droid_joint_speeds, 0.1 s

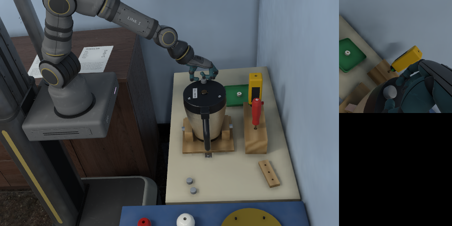R joints 23 15 28 117 -33 15 31, 517 32 210, 0 0 -100, 100 1 0, 18, tips 13 18 90, 14 60 91, 6 37 62. Torso joints 526. Base. Camera 550 -928 952, -13 73 -67, 99 6 -13

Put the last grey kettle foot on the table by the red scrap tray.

[0.00, 0.01, -0.02, 0.03, -0.03, -0.04, 0.02, 0.78, 0.000, 0.000, 0.000, 0.000, 0.000, 0.000, 0.000, 0.000, 0.000, 0.000, 0.000, 0.000, 0.00]
